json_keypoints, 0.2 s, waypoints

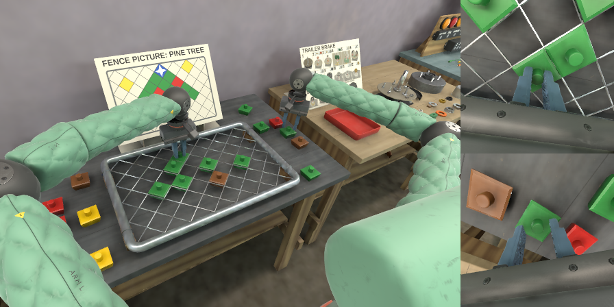R 654 -628 50, 0 0 -100, 86 51 0, 36. L 779 -160 60, 0 0 -100, 22 98 0, 16. Base. Camera 142 245 710, 53 -55 -65, -68 -73 7
{"right": {"points": [654.6, -628.3, 169.6, 630.2, -642.0, 49.5, 678.7, -613.4, 49.6]}, "left": {"points": [779.2, -159.6, 180.1, 783.4, -142.3, 60.0, 775.5, -177.7, 60.1]}, "base": [0.0, 0.0, 0.000]}

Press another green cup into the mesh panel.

{"right": {"points": [654.4, -628.4, 161.2, 630.1, -641.9, 41.1, 678.6, -613.4, 41.2]}, "left": {"points": [778.3, -159.3, 174.1, 780.4, -149.5, 54.1, 775.9, -169.2, 54.1]}, "base": [-0.1, -0.1, 0.000]}
